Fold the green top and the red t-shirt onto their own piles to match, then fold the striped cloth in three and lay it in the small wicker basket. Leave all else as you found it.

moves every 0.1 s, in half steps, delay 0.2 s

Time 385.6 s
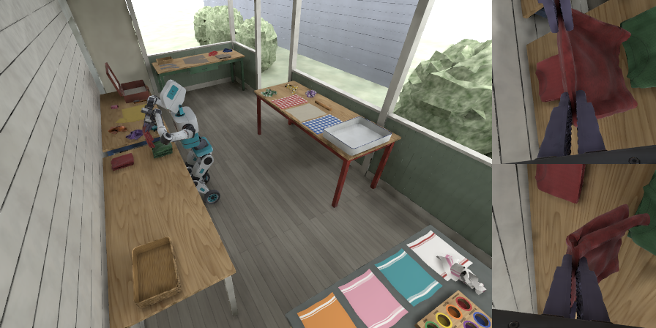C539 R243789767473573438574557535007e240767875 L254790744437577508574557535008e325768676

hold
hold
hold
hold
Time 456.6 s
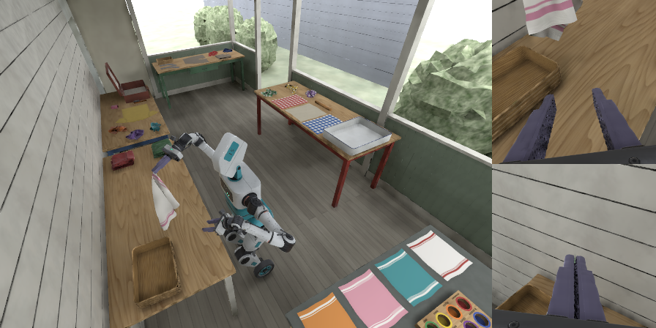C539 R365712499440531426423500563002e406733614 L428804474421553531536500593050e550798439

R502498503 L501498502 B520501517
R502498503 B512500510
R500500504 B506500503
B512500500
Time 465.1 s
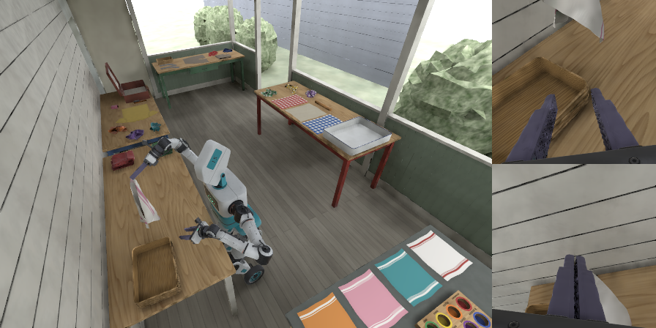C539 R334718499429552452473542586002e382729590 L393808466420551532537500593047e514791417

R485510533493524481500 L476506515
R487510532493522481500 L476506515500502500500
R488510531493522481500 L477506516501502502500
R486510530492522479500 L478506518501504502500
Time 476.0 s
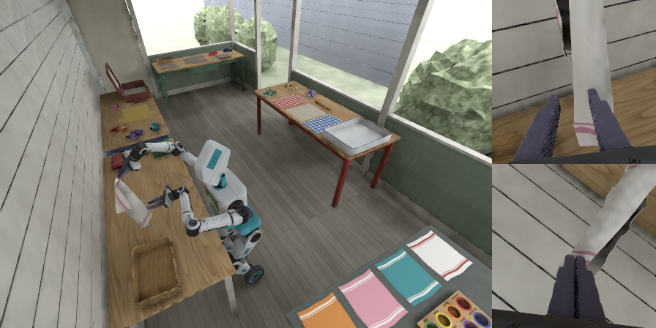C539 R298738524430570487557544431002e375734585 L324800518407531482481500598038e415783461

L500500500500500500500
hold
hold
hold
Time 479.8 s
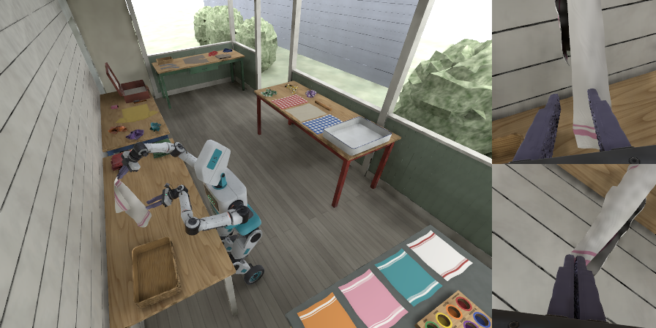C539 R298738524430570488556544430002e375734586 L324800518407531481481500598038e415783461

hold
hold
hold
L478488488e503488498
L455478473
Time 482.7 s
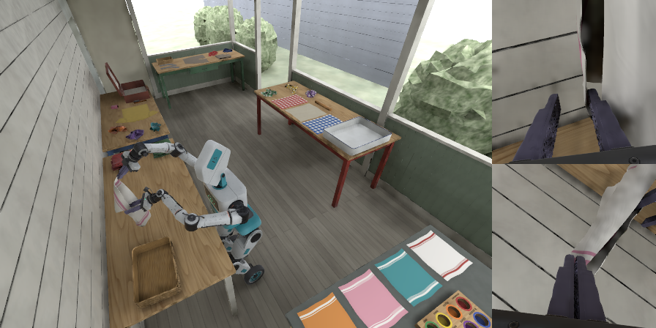C539 R298738524430570488556544430002e375734585 L295795506407531481481500598038e413784468

hold
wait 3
L499500503500500500491
L499502506500500500484
L499502506
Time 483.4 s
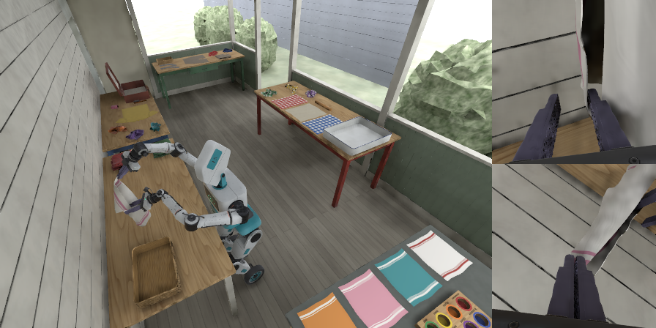C539 R298738524430570488556544430002e375734585 L295795506407531481480500598038e413784468

L499502503500500500484
L499500503
L499502506500500500495
hold
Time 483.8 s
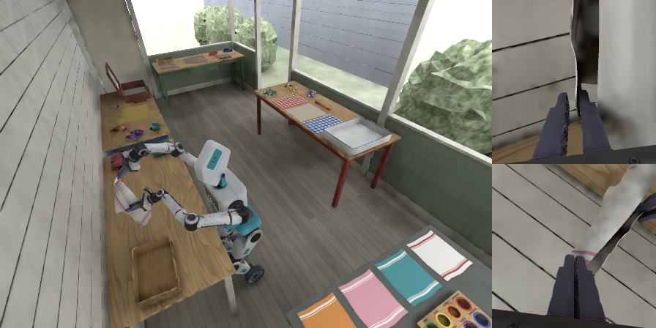C539 R298738524430570488556544430002e375734585 L294795507407531482481500598014e413784469

L499502503500500500492
L499500506
L499502506
hold
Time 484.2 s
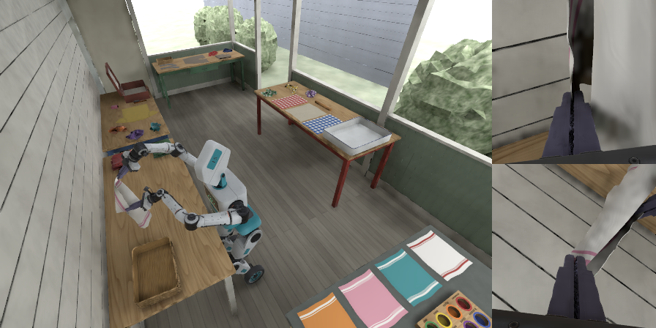C539 R298738524430570488556544430002e375734585 L294796508407531481480500598002e412784470

hold
hold
hold
hold
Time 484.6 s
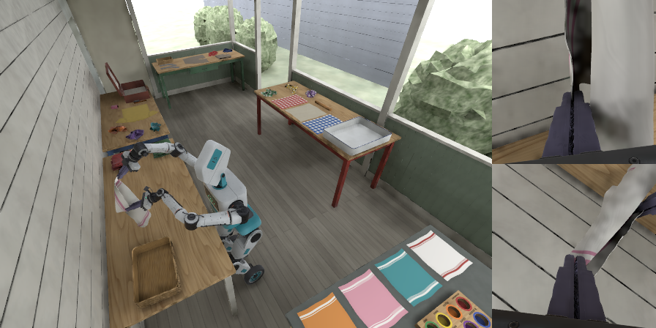C539 R298738524430570488556544430002e375734585 L294796508407531481481500598002e412784471

hold
hold
hold
hold
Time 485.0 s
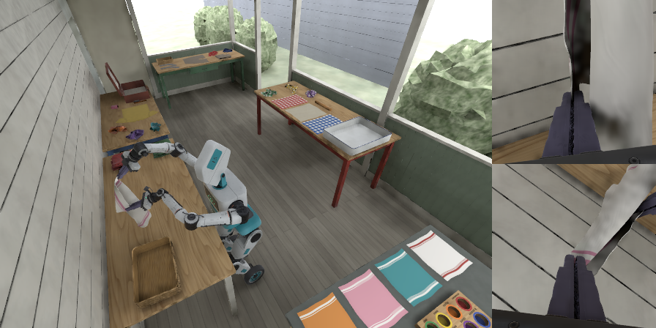C539 R298738524430570488556544430002e375734585 L294796508407531482481500598002e412784471

hold
hold
hold
hold
hold
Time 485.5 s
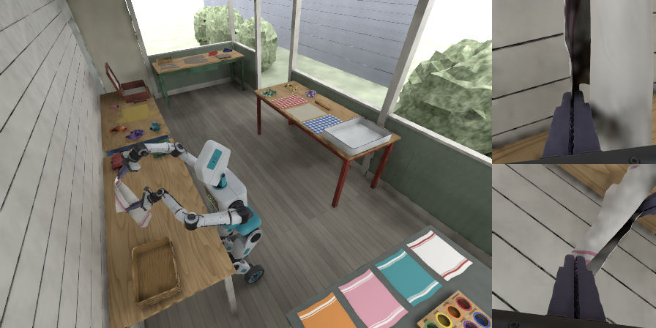C539 R298738524430570488556544430002e375734585 L294796508407531482481500598002e412784471

hold
hold
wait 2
R502500508499490498500e490492534 L515480498491504494500
R508502516499478498500 L530462496485508488500
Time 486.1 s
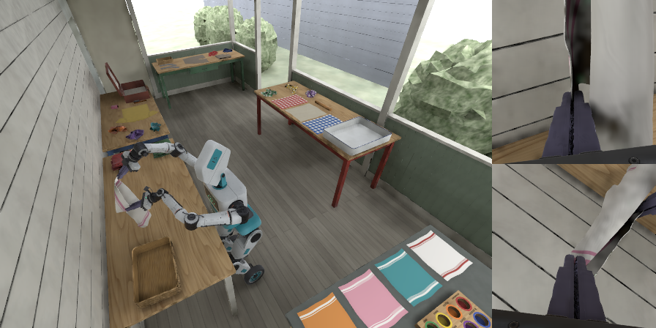C539 R298738524430570488556544430002e375734585 L294796508407531481481500598002e412784471

R509500523499474498500 L536456494483510484500
R510502520501474497500 L535458495483510484500
R508504516500474496500 L533456492483508484500
R509504518498474497500 L534456493483508484500
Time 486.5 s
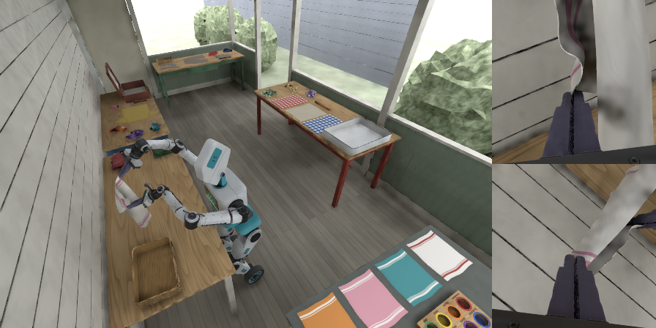C539 R299738527433571477567543439002e373734595 L300789507409537484487512598002e414778467

R510502520498474497500 L535456495482510485500
R510502520499474498500 L536456494482510485500
R509504518501476497500 L535456492483510484500
R509504518501476497500 L535456492483508484500
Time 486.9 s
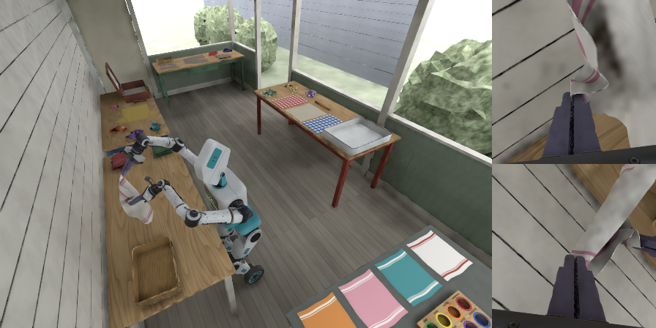C539 R301739531441572464578541453002e371737605 L308779506412545484496526597002e417770465

R510502520498474497500 L534456491483508484500e518458506
R512502519498474497500 L535458492483510484500
R511504522499474498500 L535456492483510484500
R510504520501474497500 L535456492482510485500
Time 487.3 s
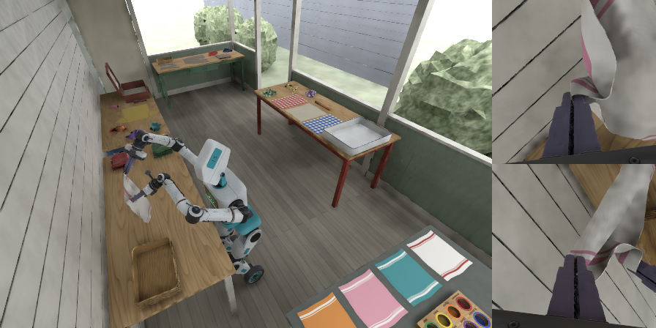C539 R303739535450573453586540469002e368741611 L315769504417553484506537593002e421761465

R510502520501474497500 L535456492482508485500
R512502516501474497500 L537460491483508484500
R522506501504474500500 L543470483488512484500
R531510481507474500500 L550482474494514483500
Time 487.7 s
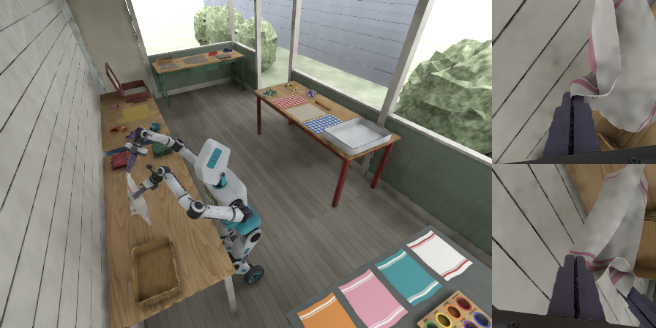C539 R305740539461573444591538486002e367745615 L323760503422560483517548586002e424754467

R536510471513474502500 L555488467497514480500
R534510472513474502500 L556488468496514479500
R534510475510474501500 L555488471495514480500
R534512475510474501500 L553488472495514480500
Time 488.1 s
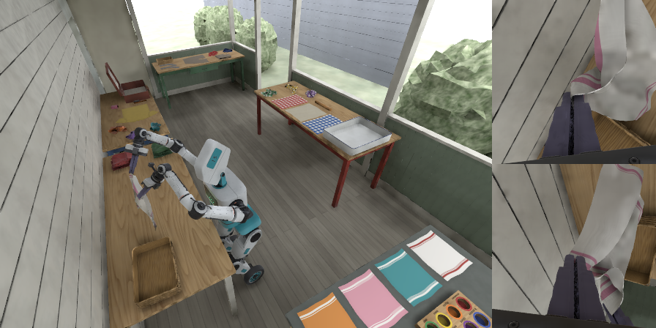C539 R312742536472577443592539507002e365745613 L334756497429569487533548581002e428750464

R534510472511474503500 L555490471495514480500e524484485
R534510472511474503500 L556490468497514480500
R534510475510472501500e504488472 L557488467497514480500
R534510475512472500500e506490471 L556488468495514480500
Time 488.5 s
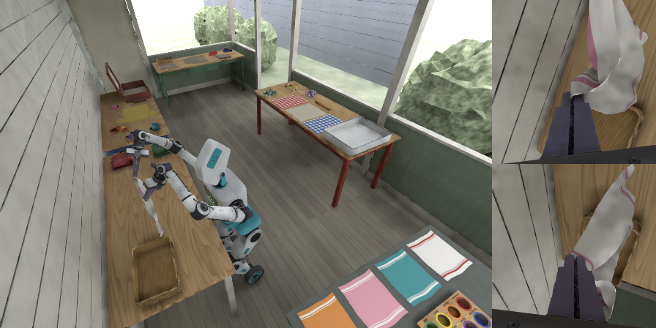C539 R319744530482581444588539528002e365744608 L346753490439578491548546575002e433748460

R534510475511474503500 L555488471495516480500e525478494
R534512475511474503500 L557486470495514480500e533470496
R535510476512474500500 L558486469496514482500e537470499
R531510478512476500500 L552488470496514482500e534472502
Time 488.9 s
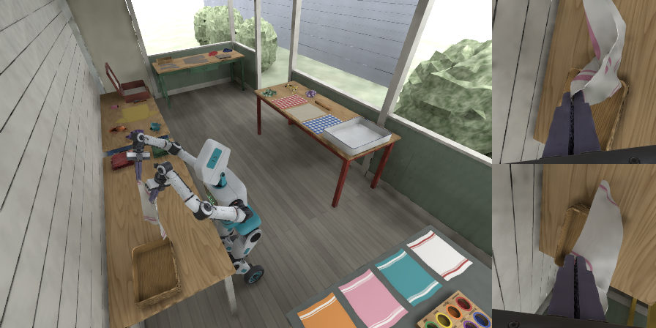C539 R327747524491585448579537548002e365742602 L358750484450586495563540567002e437744457

R519506486506484501500 L532494480499508487500
L511498495500502496500
R498500501
L498500501
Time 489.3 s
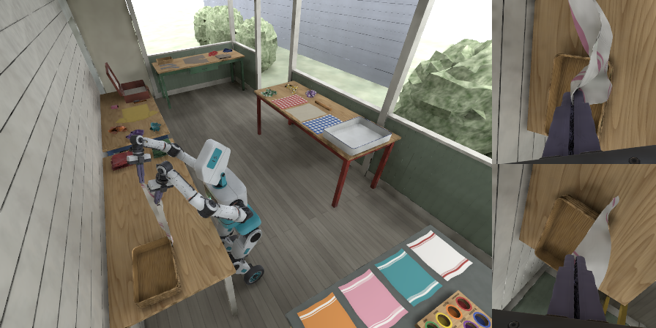C539 R332748520498588453571534561002e365741595 L367748478459591497571534561002e444739457

hold
hold
hold
hold
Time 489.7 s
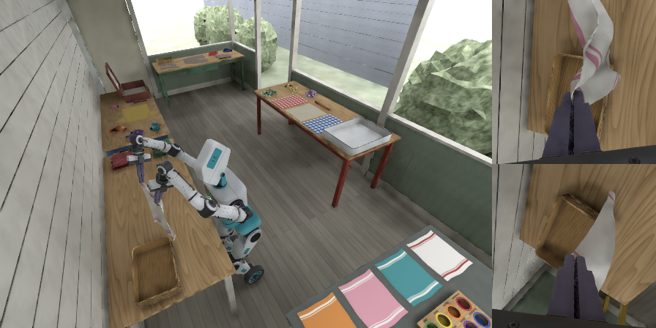C539 R332748520498588453571534561002e365741595 L367748479459591497571534561002e444739457

hold
hold
B499500500
B495500498
